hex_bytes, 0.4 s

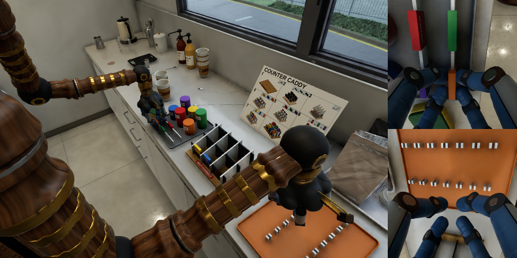R 232 585 334, 20 97 15, -96 16 23, 25, tips 0 -23 179, 22 0 178, 0 22 178, -23 0 178. L -273 740 954, 4 100 3, -21 4 -98, 18, tips 0 19 180, 19 0 180, 0 -19 180, -19 0 180. Base. Camera 1641, -6 65 76, 100 9 0

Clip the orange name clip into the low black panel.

800800800800800800DF58008008008008008008008008008008008008068007CC800800800FD78008057E47EE8097E37F98157DA8128037E3800800800
